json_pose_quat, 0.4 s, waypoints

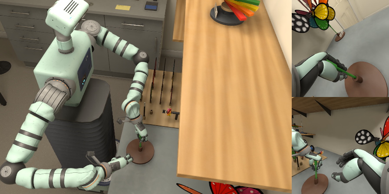R 335 -343 1024, 5 69 -72, 96 18 23, 26, tips 13 20 104, 20 59 106, 5 58 105. L 389 -164 887, -1 -4 -100, -79 61 -2, 1, tips 11 -29 105, 21 -43 106, 5 -43 104. Base. Camera 468 -821 1994, -7 65 -75, 99 14 3
{"right": {"position": [0.335, -0.343, 1.024], "rotation": [0.206, -0.560, -0.739, -0.313], "gripper": 0.026, "thumb": [0.013, 0.020, 0.104], "index": [0.020, 0.059, 0.106], "middle": [0.005, 0.058, 0.105]}, "left": {"position": [0.389, -0.164, 0.887], "rotation": [0.011, 0.441, -0.897, 0.015], "gripper": 0.001, "thumb": [0.011, -0.029, 0.105], "index": [0.021, -0.043, 0.106], "middle": [0.005, -0.043, 0.104]}, "base": [0.000, 0.000, 0.000]}

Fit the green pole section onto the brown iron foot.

{"right": {"position": [0.334, -0.343, 1.024], "index": [0.020, 0.058, 0.105]}, "left": {"position": [0.387, -0.163, 0.902], "rotation": [0.006, 0.440, -0.898, 0.019], "gripper": 0.010, "thumb": [0.011, -0.023, 0.104], "index": [0.022, -0.048, 0.105], "middle": [0.005, -0.048, 0.104]}}
